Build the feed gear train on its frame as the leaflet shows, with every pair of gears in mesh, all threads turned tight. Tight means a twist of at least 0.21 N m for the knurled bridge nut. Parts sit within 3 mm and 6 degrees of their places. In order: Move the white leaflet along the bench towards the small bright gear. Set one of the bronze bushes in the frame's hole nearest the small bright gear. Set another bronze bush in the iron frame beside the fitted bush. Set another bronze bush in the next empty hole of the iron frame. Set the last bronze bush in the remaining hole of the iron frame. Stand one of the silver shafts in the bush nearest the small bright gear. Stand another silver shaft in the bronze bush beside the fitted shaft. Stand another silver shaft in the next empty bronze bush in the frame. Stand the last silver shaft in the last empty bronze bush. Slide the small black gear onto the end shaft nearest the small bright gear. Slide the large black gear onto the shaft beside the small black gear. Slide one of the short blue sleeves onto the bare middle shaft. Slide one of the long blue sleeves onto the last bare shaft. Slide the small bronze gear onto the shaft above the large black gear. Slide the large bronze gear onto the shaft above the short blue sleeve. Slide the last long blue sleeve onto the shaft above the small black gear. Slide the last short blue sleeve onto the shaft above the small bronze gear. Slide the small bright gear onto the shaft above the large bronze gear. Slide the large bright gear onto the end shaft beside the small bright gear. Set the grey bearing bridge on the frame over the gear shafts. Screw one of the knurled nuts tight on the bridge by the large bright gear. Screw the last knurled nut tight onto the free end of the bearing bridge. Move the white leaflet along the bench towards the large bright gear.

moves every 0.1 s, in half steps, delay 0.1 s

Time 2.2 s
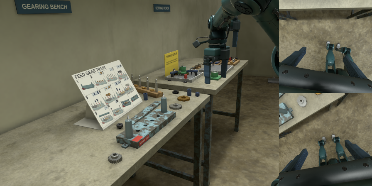C518 R607538530499600499574501567110e677496558 L574560469500600500574500567110e571487396

hold
R500494500 L500494500
R500480500e500482500 L500480500e500482500
R500464500e500464500 L500464500e500464500
R500454500e500454500 L500454500e500454500
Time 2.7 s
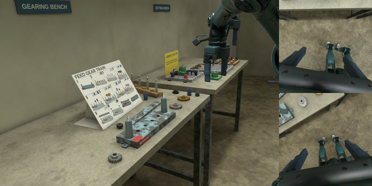C518 R607532530499600499574501567110e677492558 L574555469500600501574500567110e571483396

R500454500e500456500 L500454500e500456500
R500458500e500458500 L500458500e500456500
R500474500e501468503 L500474500e499466502
hold
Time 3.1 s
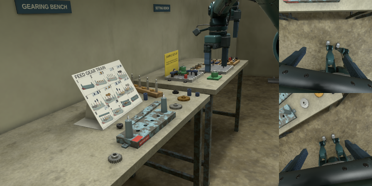C518 R607525530499600500574501567110e677484558 L574547469500600500574500567110e571474396

hold
hold
hold
hold
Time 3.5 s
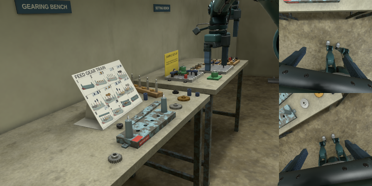C518 R607525530499600499574501567110e677483558 L574547469500600500574500567110e571474396

B501500501
B503500506
B507500514
B512500523
B517501531
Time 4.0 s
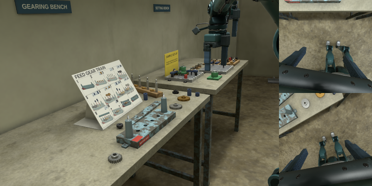C518 R604525529499600499572501569110e671483560 L572547468500600500572500569110e571474394

B522501538
B525501545
B529501553
B532502559
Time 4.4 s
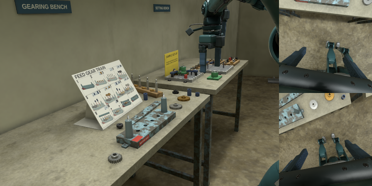C518 R588525527499600499563501577110e649483566 L564547462500600500563500578110e572474388

B536503565
B538503570
B540503574
B542503577
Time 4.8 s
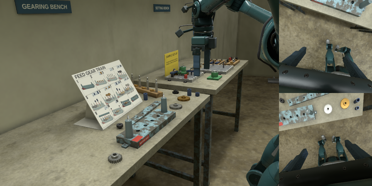C518 R563525518500600499547501588110e614483568 L552547450500600500546500589110e576474379

B544504581
B545504583
B546504584
B546504583
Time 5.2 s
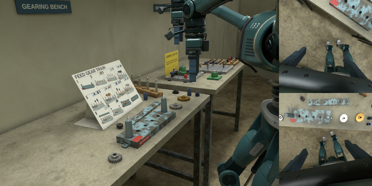C518 R533525498500600499521501598110e573483562 L541547430500600500521500598110e582474369

B545504583
B545504583
B543503580
B541503576
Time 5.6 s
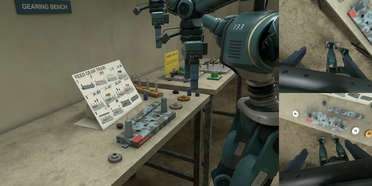C518 R512525475500600499497501600110e535483546 L536547410500600500496500600110e591474361

B540503573
B537503568
B534503563
B531502556
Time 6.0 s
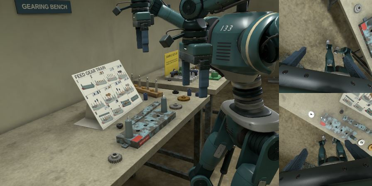C518 R500525453500600499478501598110e507483525 L536547395500600500478500597110e599474356

B528501550
B523501543
B519501535
B515500527
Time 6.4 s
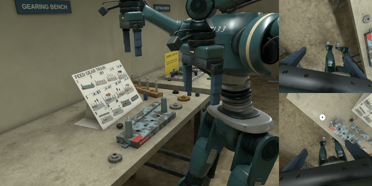C518 R493525436500600499464501593110e491483509 L537547383500600500464500593110e605474354

B511500519
B506500511
hold
hold
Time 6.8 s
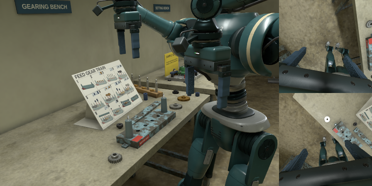C518 R491525429500600499460501592110e487483504 L538547379500600500459500591110e607474353

hold
hold
hold
hold
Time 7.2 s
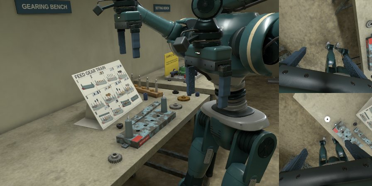C518 R492525430500600499460501592110e487483505 L538547379500600500459500591110e607474353

hold
R496502516501508498460
R489504532503518497460
R482506551505526493460
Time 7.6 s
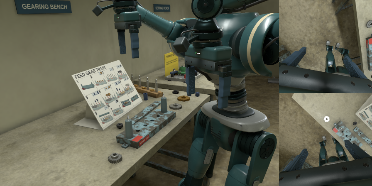C518 R490526434502600501468500595095e486484507 L538547379500600500459500591110e607474353

R477506562506532491460
R477506568506534491500
R476506570506536491500
R477506568507536492500e500504558
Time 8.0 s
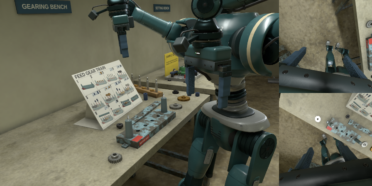C518 R485527449509600503493498600060e484486520 L538547379500600500459500591110e607474353

R477508568508536490500e503504557
R478506566508536490500
R477506568506536491500
R475506568506536491500
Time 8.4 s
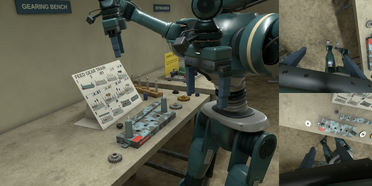C518 R480528461516599505517493598060e484488532 L538547379500600500459500591110e607474353

R477508568507536492500
R478506565507536492500
R476506566507536492500e512510550
R476506566506536491500e515510549
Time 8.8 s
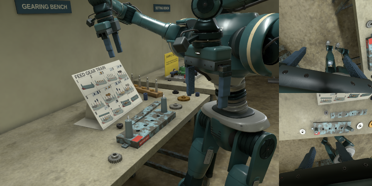C518 R475530476523597504542486590060e486491544 L538547379500600500459500591110e607474353

R476506566506536491500e515514549
R476506566508536490500e513518544
R476506566508536490500e515516543
R476508566506534491500
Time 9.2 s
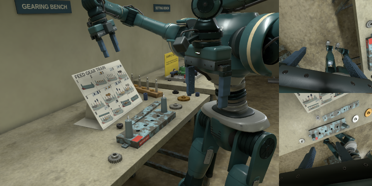C518 R469531492531595501566478572060e489494554 L538547379500600500459500591110e607474353

R476506564504534491500
R476506564501536492500
R475506563497536492500
R475506563495536491500
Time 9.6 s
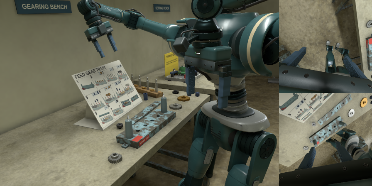C518 R464532504536593493579474555060e493499563 L538547379500600500459500591110e607474353

R475508561495536491500
R475508561495536491500
R475506561495536491500e522514530
R474506560495536491500
